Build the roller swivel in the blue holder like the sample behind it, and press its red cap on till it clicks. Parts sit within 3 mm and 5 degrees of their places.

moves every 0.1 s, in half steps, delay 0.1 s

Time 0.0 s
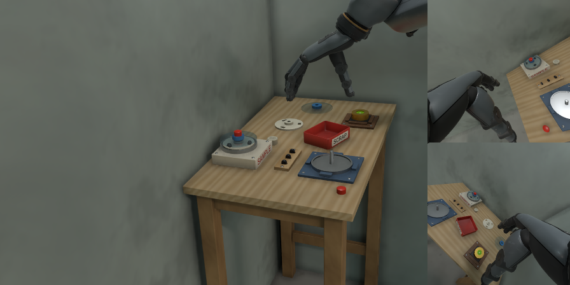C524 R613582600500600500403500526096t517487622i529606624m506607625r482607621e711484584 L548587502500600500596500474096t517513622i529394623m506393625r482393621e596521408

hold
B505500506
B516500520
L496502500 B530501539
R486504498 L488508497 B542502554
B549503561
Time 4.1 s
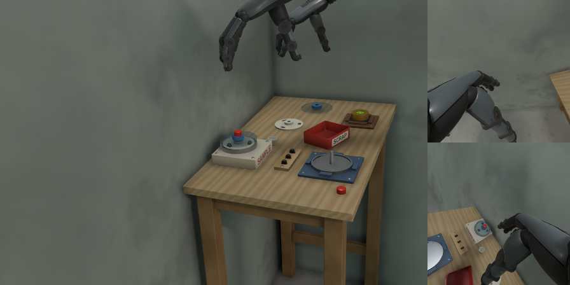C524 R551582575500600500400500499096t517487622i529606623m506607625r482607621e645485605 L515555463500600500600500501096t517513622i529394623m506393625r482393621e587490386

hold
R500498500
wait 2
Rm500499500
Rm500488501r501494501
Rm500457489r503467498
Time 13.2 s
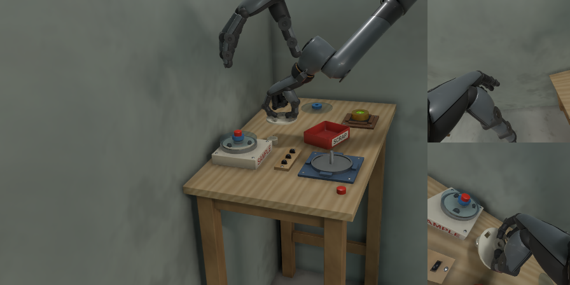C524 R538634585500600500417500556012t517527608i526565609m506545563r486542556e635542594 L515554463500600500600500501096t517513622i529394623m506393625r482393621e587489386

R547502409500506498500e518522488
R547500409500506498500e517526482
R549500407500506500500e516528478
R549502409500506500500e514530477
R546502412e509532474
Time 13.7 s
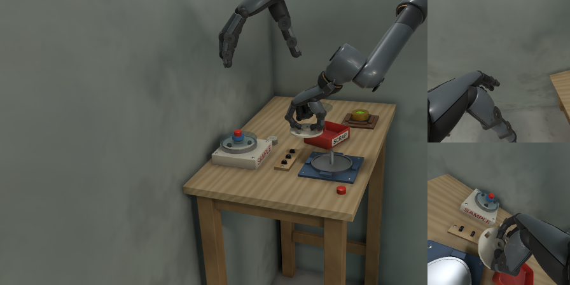C524 R551634559500600500421500561012t517527608i526565609m506545563r486543556e640549590 L515554463500600500600500501096t517513622i529394623m506393625r482393621e587489386

R543502418500504498500e509532472
R534504434500504500500t501505498i499494497e505526475
R523510453500502500500t501503499i500496498
R513512473t501502499i500497498m500499501r500500501
R506512491m500499502r500500502
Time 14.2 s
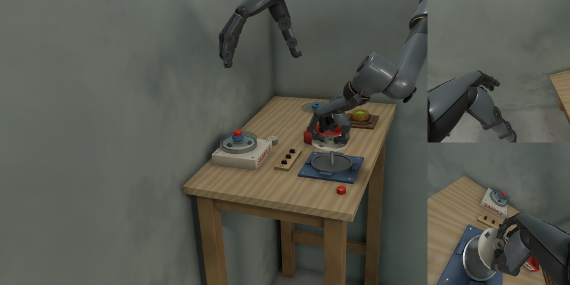C524 R561635540500600501423500564012t517527608i526565609m506545563r486543556e642556584 L515554463500600500600500501096t517513622i529394623m506393625r482393621e587489386

Rm500499503r500499502
R500502500r500499502
hold
hold
hold
R498506500500504500500
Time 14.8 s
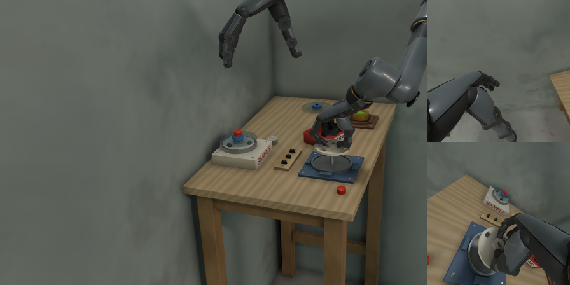C524 R562636538500600500423500564012t517527608i526565609m506544566r487542559e642557582 L515554463500600500600500501096t517513622i529394623m506393625r482393621e587489386

R498512502500508500500
R500510502
R500508502
R500508500
R500506498
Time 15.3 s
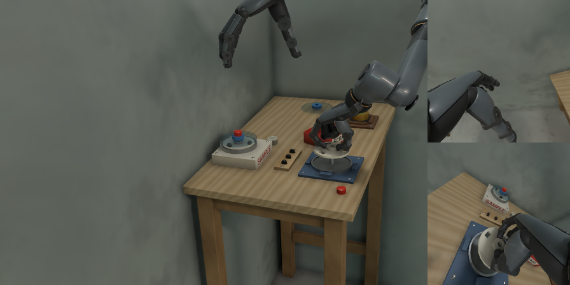C524 R562639539500600500426500567012t517527608i526565609m506544566r487542559e642559581 L515554463500600500600500501096t517513622i529394623m506393625r482393621e587489386

hold
hold
hold
R500516502
R500532502
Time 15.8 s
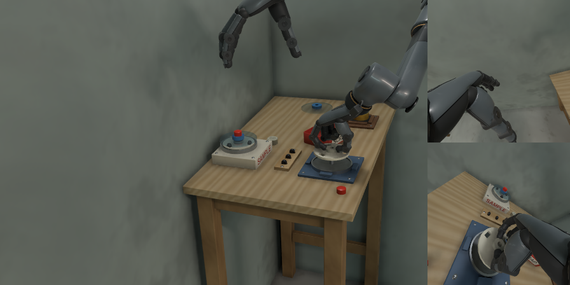C524 R562639539500600500426500567012t517527608i526565609m506544566r487542559e642559580 L515554463500600500600500501096t517513622i529394623m506393625r482393621e587489386

R502534500
R502528500
R500518500
R500510500
R500504500
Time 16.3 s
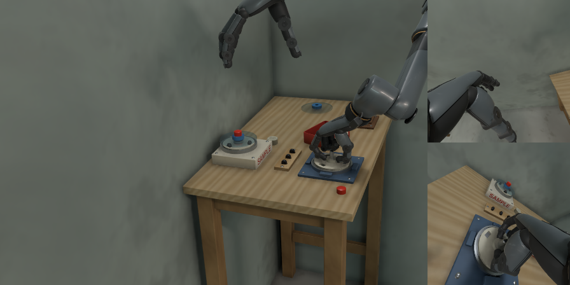C524 R562647539500600500426500567012t517527608i526565609m506544566r487542559e642561577 L515554463500600500600500501096t517513622i529394623m506393625r482393621e587489386

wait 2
Rt500501500i500498500
Rt500500501i500499500
R502500500t500499500i500501500
Rt500498500i500502500
Rt500497500i500502500
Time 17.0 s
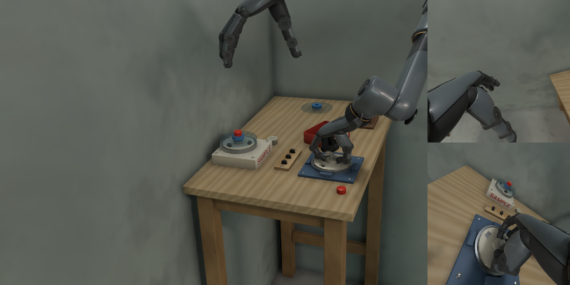C524 R562647539500600500426500567013t517526608i526566609m506544566r487542559e642561577 L515554463500600500600500501096t517513622i529394623m506393625r482393621e587489386

Rt500497500i500503500
R500498500t500503500i500501500m500500509r500499508
R500486500t501502500i500498500m500500508
R498472502t501505499i500495499m500500504r500499504e497488517
R493454505500498500500t501506498i500493498m500500497r500500497
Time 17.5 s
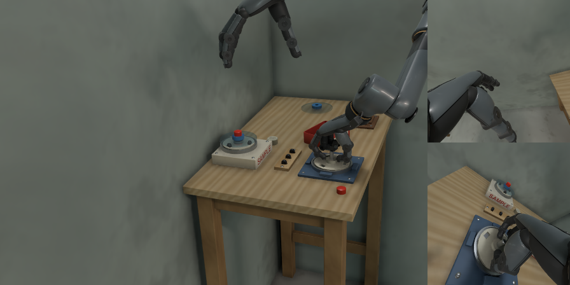C524 R562645539500600500426500567013t517526608i526567609m506544574r487540566e642561578 L515554463500600500600500501096t517513622i529394623m506393625r482393621e587489386

R484444513t500503500i500498500m500500501r500500501
R466458535500496500500t500499500i500499500r500500502
R444480558500494500500t499498501i500501501m500500503
R431494566i500499500
R430500569500496500500t500502499i500497499m500500499r500500499e466478513
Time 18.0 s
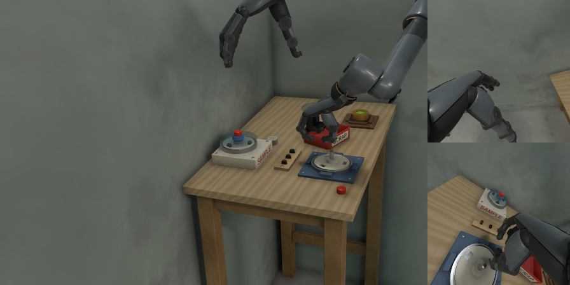C524 R553636548500600500423500564009t517528607i525563608m506544574r487540566e639555584 L515554463500600500600500501096t517513622i529394623m506393625r482393621e587489386

R439512563500494500500t500501500i500500501m500500501r500500501
R451526550i500502501m500500501
R469534530m500500501r500500501
R486536513500498502500
R497528505
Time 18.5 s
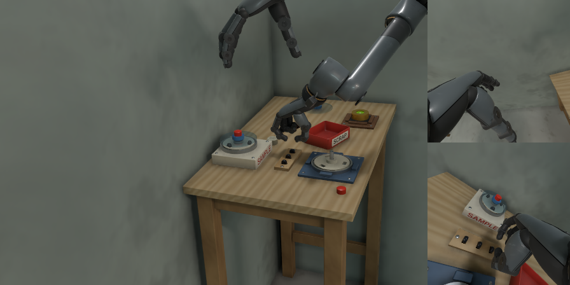C524 R539642561501600500421501562008t517529607i525564609m506544575r487540567e632553584 L515554463500600500600500501096t517513622i529394623m506393625r482393621e587489386

R500516500
hold
hold
R500500500
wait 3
R504514501
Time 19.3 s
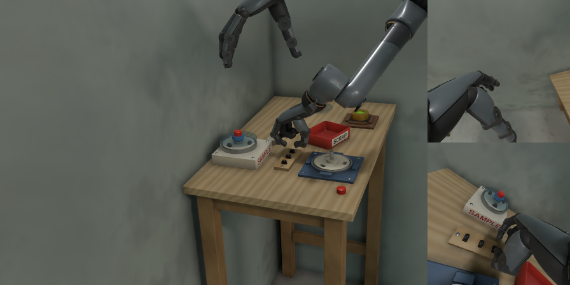C524 R539645562500600500421500561008t517529607i525564609m506544575r487540567e631555582 L515554463500600500600500501096t517513622i529394623m506393625r482393621e587489386

R506528501500498500500t500503500i500497500
R504526501t500505500i500495500
R500514502
R500506500i500495500
Rt500497500i500497500
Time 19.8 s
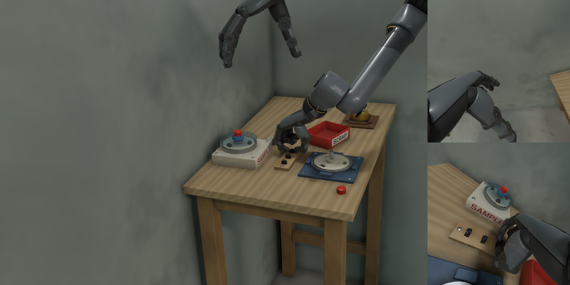C524 R540650562500600500420500561002t517533607i525560609m506544575r487540567e631557580 L515554463500600500600500501096t517513622i529394623m506393625r482393621e587489386

Rt501500499i500498498m500500499r500500499
Rt501505498i500495497m500500497r500500497
Rt501509496i499494496
Rt501508497m500500497r500500497
Rt501509497i499492496m500500497r500500497
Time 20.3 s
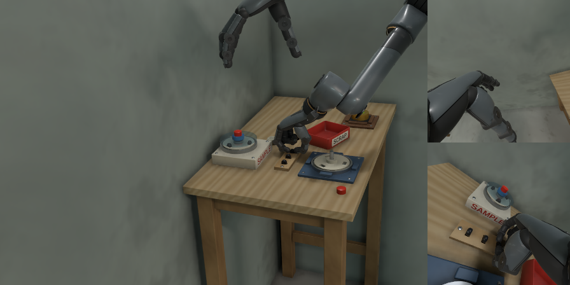C524 R540650562500600500421500561002t517533607i525558608m506544573r487540565e631557580 L515554463500600500600500501096t517513622i529394623m506393625r482393621e587489386

Rm500500497r500500497
Rm500500497r500500497
R500494502m500500497r500500497
R500484500
R504468497504494499500i499491495m500500497r500501497e502482522
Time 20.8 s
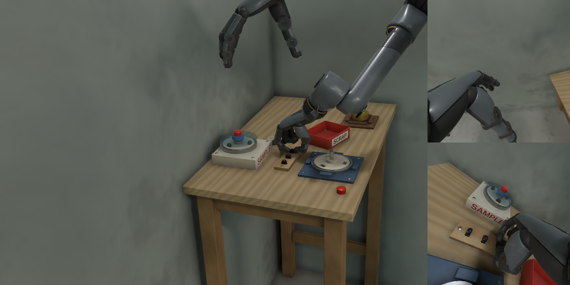C524 R540650562500600500421500561001t517534607i525558609m506544568r487540560e631556580 L515554463500600500600500501096t517513622i529394623m506393625r482393621e587489386

R509458494508486498500
R523462481512478498500
R537474470516470497500m500501498r500501499
R546488466517468495500
R548496464517468495500
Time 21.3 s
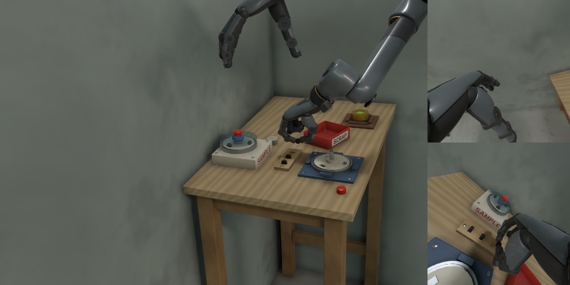C524 R545641558501600509412496547001t517534607i525558609m506544565r487542557e634552586 L515554463500600500600500501096t517513622i529394623m506393625r482393621e587489386

R548500462518468497500
R548502464518468497500e508492509
R543508467516472497500
R535516473514478497500
R523520483508486498500
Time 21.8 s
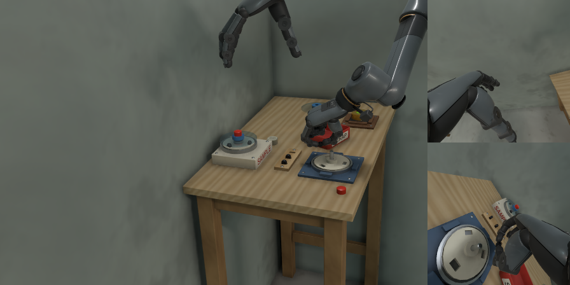C524 R558641549499597526402494518001t517534607i525558609m506545564r487542557e637550589 L515554463500600500600500501096t517513622i529394623m506393625r482393621e587489386

R507516495
hold
R500502500
hold
hold
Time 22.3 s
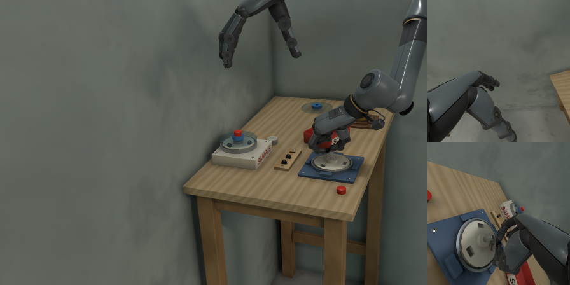C524 R560644547497596529401494512001t517534607i525558609m506545564r487542557e638551588 L515554463500600500600500501096t517513622i529394623m506393625r482393621e587489386

hold
R502506500
R504512499
R504514499500502500500
R502510500
R502506498
